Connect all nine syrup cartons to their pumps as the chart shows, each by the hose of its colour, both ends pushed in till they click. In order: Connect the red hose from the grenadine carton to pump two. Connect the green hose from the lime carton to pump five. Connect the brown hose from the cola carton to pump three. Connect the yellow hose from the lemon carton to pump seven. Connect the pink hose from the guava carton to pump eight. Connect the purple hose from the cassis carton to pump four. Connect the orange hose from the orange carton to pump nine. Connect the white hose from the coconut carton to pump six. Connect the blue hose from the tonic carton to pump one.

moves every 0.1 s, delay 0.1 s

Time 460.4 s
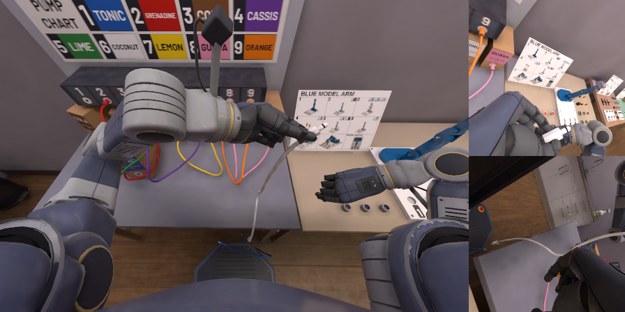C555 R569619296481589541409500459026t515518624i515575625m506544574r491540565l479538559e606612226 L531557296592522468481455413003t519466624i516440625m506455563r489457556l478458551e423583310 E500555

hold
hold
Lt500470486i506531484
hold
hold
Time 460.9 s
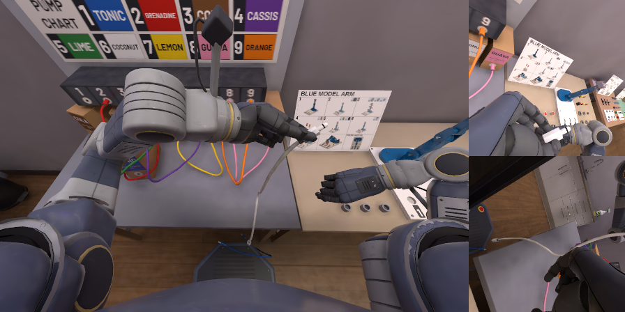C555 R569619296481589541409500459026t515518624i515575625m506544574r491540565l479538559e606612226 L531557296592522468481455413003t519466624i516440625m506455563r489457556l478458551e423583310 E500555

hold
hold
hold
hold
hold
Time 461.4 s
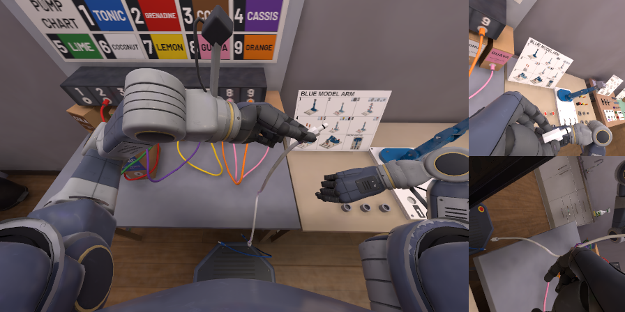C555 R569619296481589541409500459026t515518624i515575625m506544574r491540565l479538559e606612226 L531557296592522468481455413003t518466624i516440625m506455563r489457556l478458551e423583310 E500555

hold
hold
hold
hold
hold
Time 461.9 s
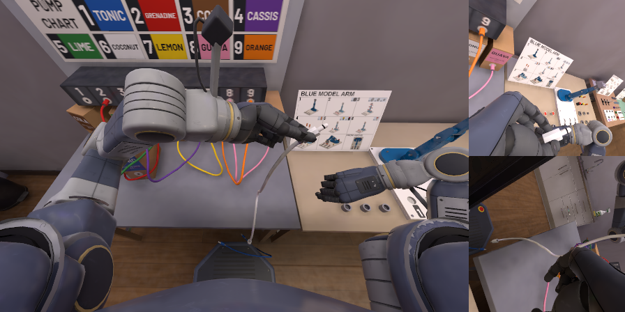C555 R569619296481589541409500459026t515518624i515575625m506544574r491540565l479538559e606612226 L531557296592522468481455413003t518466624i516440625m506455563r489457556l478458551e423583310 E500555

hold
hold
hold
hold
hold
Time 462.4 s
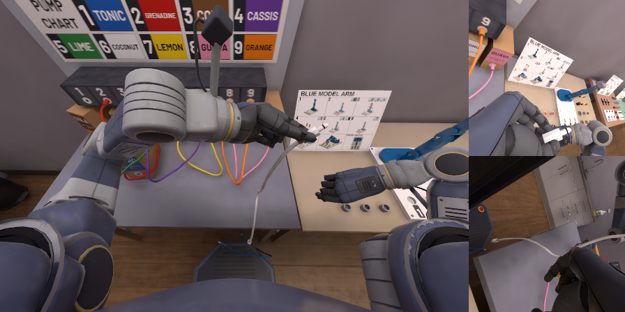C555 R569619296481589541409500459026t515518624i515575625m506544574r491540565l479538559e606612226 L531557296592522468481455413003t518466624i516440625m506455563r489457556l478458551e423583310 E500555

hold
hold
hold
hold
hold
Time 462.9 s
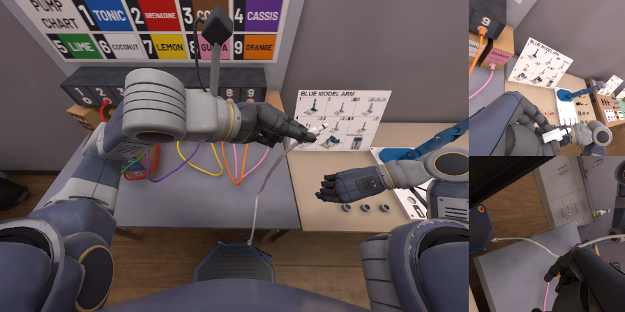C555 R569619296481589541409500459026t515518624i515575625m506544574r491540565l479538559e606612226 L531557296592522468481455413003t518466624i516440625m506455563r489457556l478458551e423583310 E500555

hold
hold
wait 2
L500489501499500497500
L502477503497500494500
L503468504495500491500e506493504
